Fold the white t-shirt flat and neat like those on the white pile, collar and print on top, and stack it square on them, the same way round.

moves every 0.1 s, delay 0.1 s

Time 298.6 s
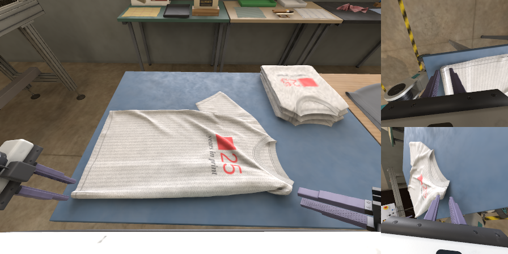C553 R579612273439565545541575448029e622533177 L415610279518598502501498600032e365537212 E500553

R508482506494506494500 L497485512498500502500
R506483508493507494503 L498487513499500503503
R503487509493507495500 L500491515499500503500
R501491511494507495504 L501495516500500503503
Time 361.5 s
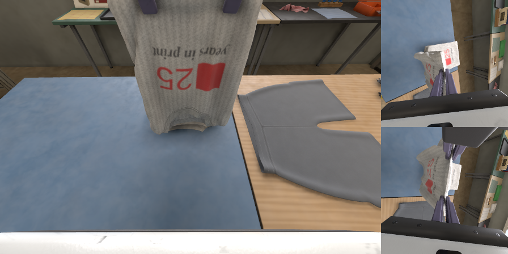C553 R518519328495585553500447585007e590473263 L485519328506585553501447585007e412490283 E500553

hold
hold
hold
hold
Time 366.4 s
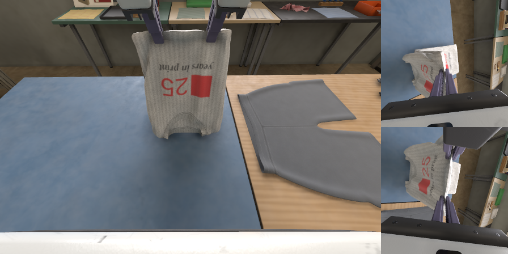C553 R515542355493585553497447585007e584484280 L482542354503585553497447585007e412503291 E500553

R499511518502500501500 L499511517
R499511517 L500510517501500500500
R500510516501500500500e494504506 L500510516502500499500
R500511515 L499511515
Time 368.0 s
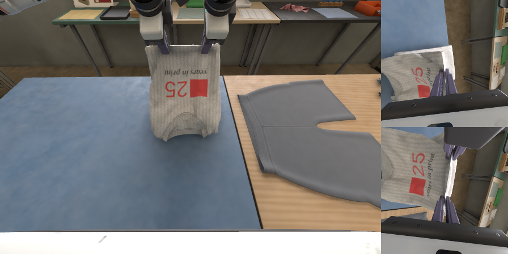C553 R514561379493582556498443582007e576496292 L481561378503583556498444583007e417514298 E500553

R500506506 L500506506501500500500
R500505505 L500505505
R500504504 L500504504501500500500
R500503502 L500503502
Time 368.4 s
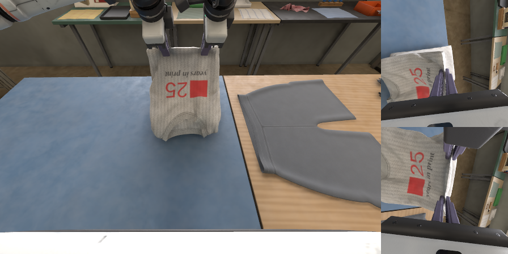C553 R514563381493582557498443582007e575498293 L481563380503582557498443582007e418516299 E500553

hold
hold
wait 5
R499501502 L500501502
R499503503 L500503504
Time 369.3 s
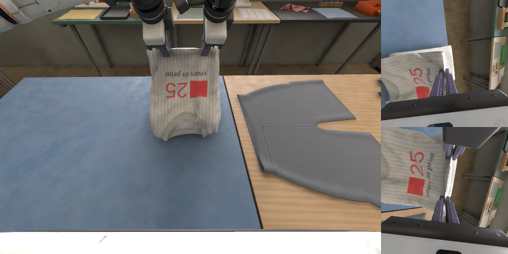C553 R514564381493582557498443582007e575499293 L481564380503582558498443582007e418516299 E500553

R499505505 L500505505
R500506507 L499506506
R500508508501500500500 L499507508501500500500
R500509509 L499508509
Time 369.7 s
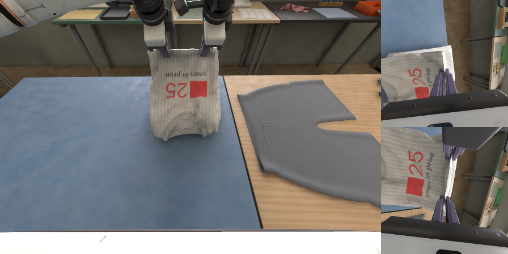C553 R514566384493582557498443582007e573500295 L481566382503582557498443582007e419518299 E500553

R500509510501500500500 L500509510501500500500
R500510511502500500500 L500510511501500500500
R499511512 L500511512502500500500
R499511513 L499511513
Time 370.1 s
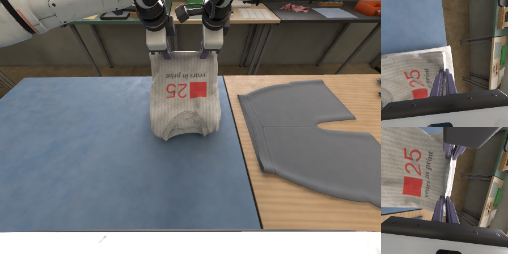C553 R514570388493581558498441581007e572504296 L481570387503581558498442581007e421520300 E500553

R500512513502500500500 L499512514502500500500
R500512514 L500512514
R499512514502500500500 L500512513502500500500
R499512514502500500500 L499512514
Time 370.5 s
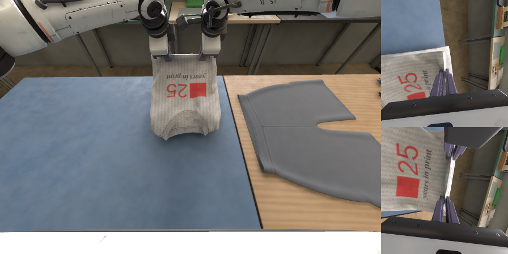C553 R514575394493580560498440580007e569509299 L481575393503580560498440580007e423524302 E500553

R499512514502500500500 L499512514502500499500
R500512514502500500500 L500512514503500500500
R500511514503500500500 L500511514
R499511513 L500511513502500500500
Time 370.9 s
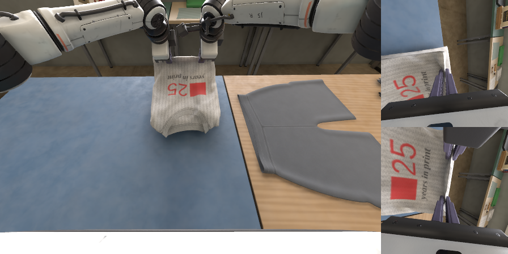C553 R514581400493578562498438579007e565514301 L481580399503578562498438578007e426528303 E500553

R499511512502500500500 L500510512503500500500e506503501
R499509512503500500500 L499510512e507504501
R500508511 L499508511502500500500
R500508510502500501500 L499508509502500500500
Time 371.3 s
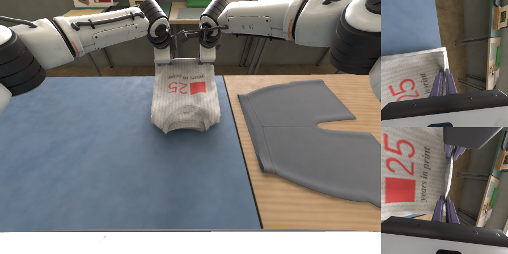C553 R513585405493576564498436576007e562520302 L481585404503576565498435576007e430530304 E500553

R499508508502500501500 L499507508502500500500
R500506507502500500500 L500506507502500500500
R500504506 L500505506
R500503505501500500500 L500504505501500500500
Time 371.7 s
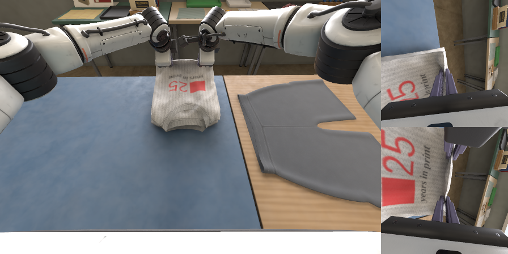C553 R513589409493575566498434575007e559524303 L480588408503575566498434575007e432533304 E500553

hold
hold
hold
hold
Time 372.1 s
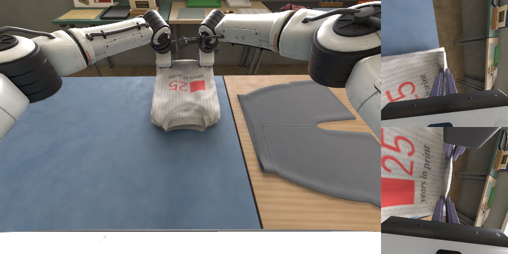C553 R513589410493574566498433574007e558525303 L480589409503574567498433574007e433534304 E500553

hold
R500501502501500500500 L500500501
R500501503 L500501502501500500500
R500502503501500500500 L501503504
R499502504502500500500 L500503505502500500500
R499503506 L500503506
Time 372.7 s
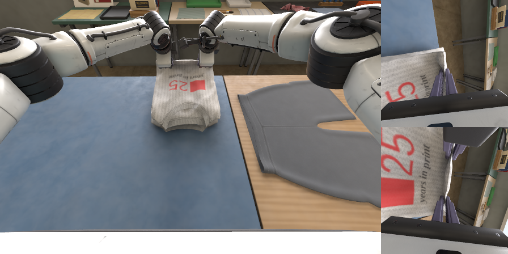C553 R513590411493574567498432574008e558526303 L480590410503574567498433574007e434534304 E500553

R499504507502500500500 L499504506502500500500
R500504507503500500500 L500504507503500500500
R501504507503500500500 L500504507503500500500
R500504507503500500500 L500503507503500500500
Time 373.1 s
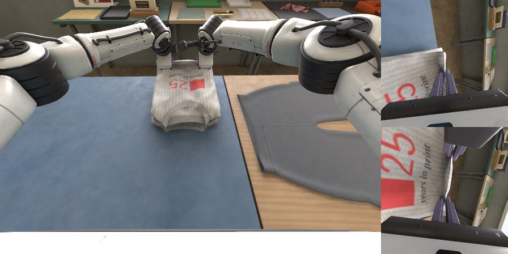C553 R513591414493572570498430572008e556529303 L480591413503572570498430572007e435536304 E500553

R499504508 L499503508503500500500
R499504507502500500500 L500504507503500500500
R500503507503500500500 L500504506
R500503506 L500503506502500500500
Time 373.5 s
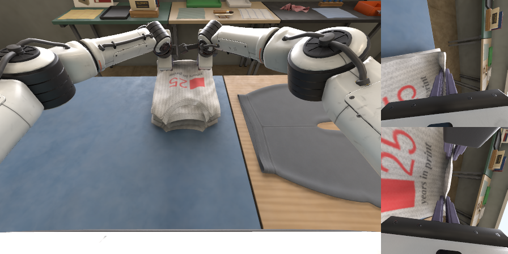C553 R513593417493569572498428569007e553532303 L480593416503569573498427569007e437538304 E500553

R500503505502500500500 L500502506502500500500
R500502504 L500502504
R500502503501500500500 L500502503501500500500
hold
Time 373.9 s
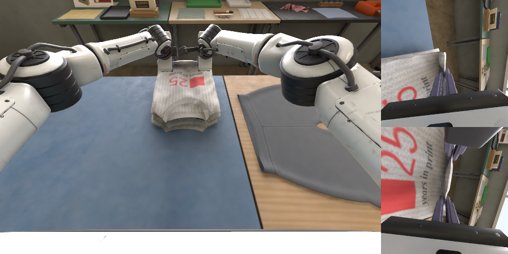C553 R513594419493567574498426567007e551535303 L480594418503567574498426567007e440539304 E500553

R499500501
hold
hold
hold
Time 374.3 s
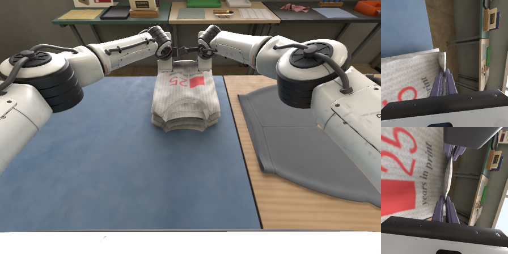C553 R513595419493567574498426567007e550536303 L480595418503567574498426567007e440540304 E500553

R500500500500500500519 L500500500500500500519
hold
hold
hold
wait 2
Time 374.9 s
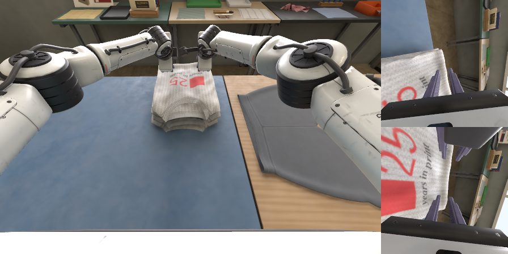C553 R513595419493567574498426567026e550536303 L480595418503567574498426567026e440540304 E500553

R500500501501500500510 L500499501501500500510
R500498502 L500497502
R500495504502500500510 L499496504502500500510
R500493505503500500500 L500494505503500500500
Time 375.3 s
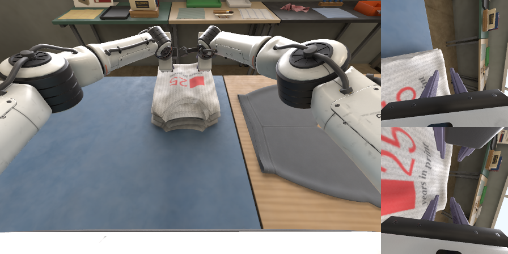C553 R513594420493566574498425566036e550536303 L480594419503566575498425566036e440540304 E500553

R500492507503500500504 L500493506503499500504
R500491508503500500500 L500490507503500500500
R500491507504500500500 L500489508504500500500
R499489507504500500500 L499489508504500500500
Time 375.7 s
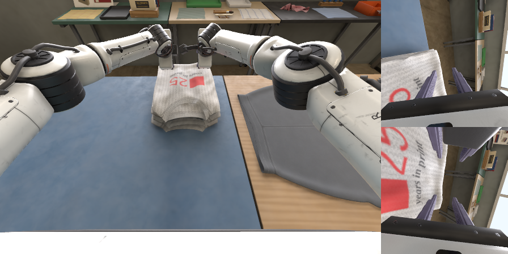C553 R513591423493563577498423563050e548537302 L480591421503563578498422563050e441539304 E500553

R500488507503500500500 L500489507503500501500
R499488506503500501500 L500487505503500501500
R500487504 L501486504503500500500
R501486502502500500500 L499486502
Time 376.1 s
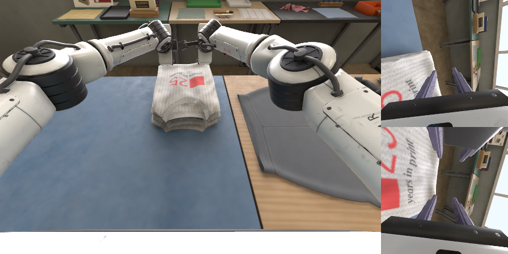C553 R513586425492559580499419559050e546537302 L480586424502559581499419559050e442538304 E500553

R500485500 L500486499
R501486497500500500500 L500486497
R500488495499500500500 L500488495499500500500
R501493497 L500493497
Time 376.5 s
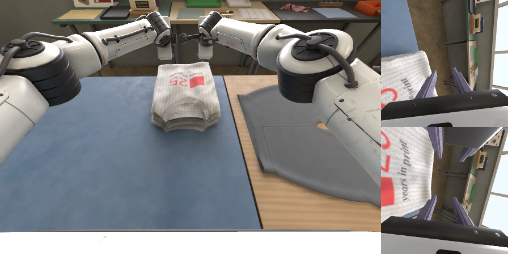C553 R513580425492558581499418558050e549532303 L480580424503558582498418558050e440535305 E500553

R500498499 L500498499
hold
hold
R501497496499500500503 L499498496499500500503
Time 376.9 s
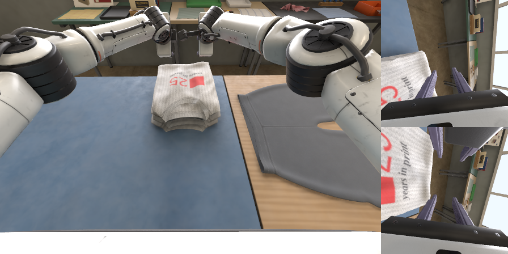C553 R513578424492558581498419559050e551530303 L480578423503559581498419559050e439534304 E500553

R504495491498500500506 L497495491498500500507e488491499
R507492486497500500500 L495492486497500500500e481487497
R508491482496500500510 L492491482497500500510e477486497
R510489479495500500500e523473495 L491490478496500500500
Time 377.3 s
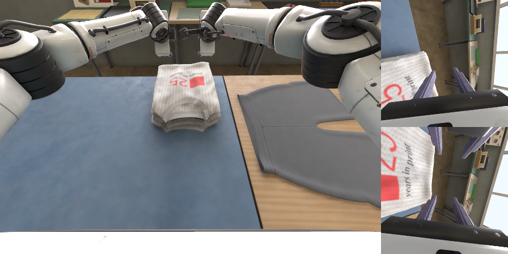C553 R514576421492560579498420560050e556524303 L479576420502561580498420561057e435531304 E500553

R512489476495499500503 L489489475495500500503
R515489473494500500500 L488488472494500499500
R517491470493500500503 L486490470493500499504
R519491469493500500500 L483492469493500500500
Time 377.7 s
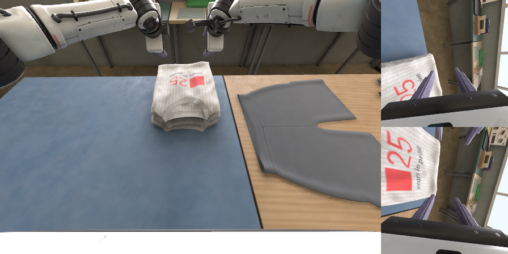C553 R520571411492566575498425566063e567512300 L474571409503565576498424565063e423525302 E500553

R522493468493500499504 L480493467493500500503
R525494468493500499500 L477494465492500500500
R527494467492500500500 L475494465492500500500
R529495466492500500500 L475495464492500500500e470492482
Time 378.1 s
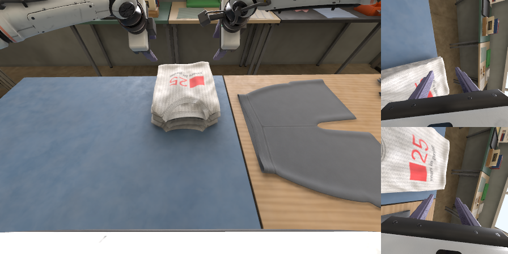C553 R529568397493572569498431572070e581503294 L465568395503573569498431573070e409521296 E500553

R529496466492500500500 L474495464492500500500e471490480
R527497465492499500500 L475497463492500500500
R526497465492500500500 L477497463492500499500
R525498466492500499500e524493480 L478497464492500499500
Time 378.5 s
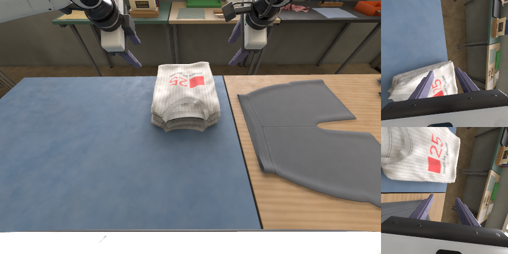C553 R541566382492579560498439579070e596499286 L454566379503579561498439579070e397518288 E500553

R523498467492500499500e522494480 L479498465493500500500
R521499468493500500500e521497481 L481499466493500500500
R520499469493500500500 L483499468493500500500
R518499471494500499500 L484499471494500500500
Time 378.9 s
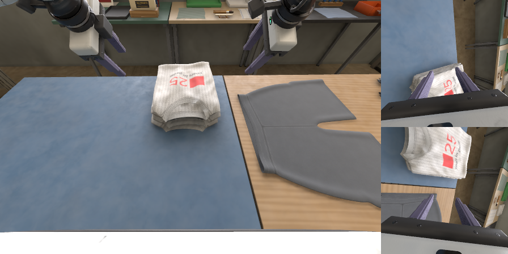C553 R551565367493585552498448585070e606496277 L445565364504585553497447585070e387518279 E500553

R516499474495500499500 L486499473494500500500
R514500477495500500500 L488499476495500500500
R512500481495500500500 L490500480496500500500
R509500485 L492500484496500500500
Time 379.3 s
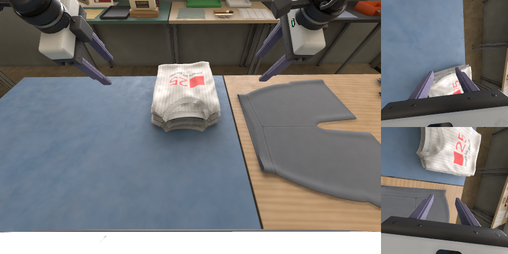C553 R558564355493589546497454589070e614497270 L439564352504589546497454589070e381518273 E500553

R506500489498500500500 L494500488
R504500494498500500500 L497500494
L499500498499500500500
hold
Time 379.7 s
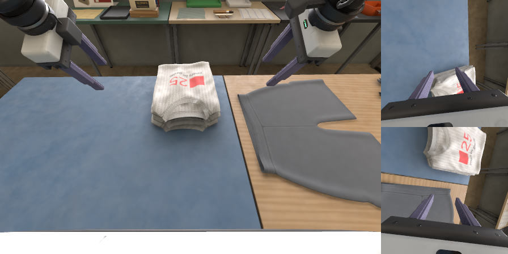C553 R561564350493590542497457590070e617498266 L436564347504590543497457590070e378519270 E500553

hold
hold
hold
hold
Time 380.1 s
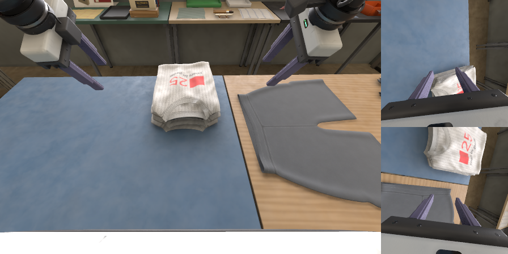C553 R561564350493591542497458591070e616498267 L436564346504591542497458591070e378519270 E500553

hold
hold
hold
hold
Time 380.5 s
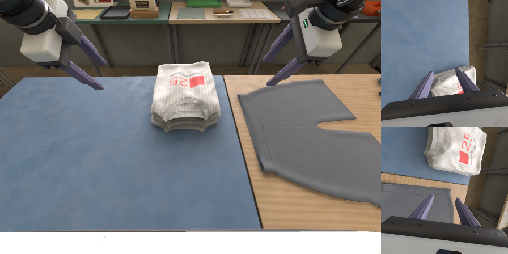C553 R561564350493591542497458591070e616498267 L436564346504591542497458591070e378519270 E500553

hold
hold
hold
hold
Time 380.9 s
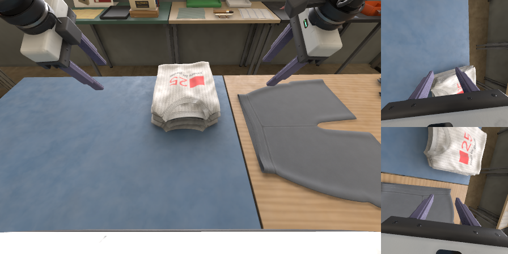C553 R561564350493591542497458591070e616498267 L436564346504591542497458591070e378519270 E500553

done
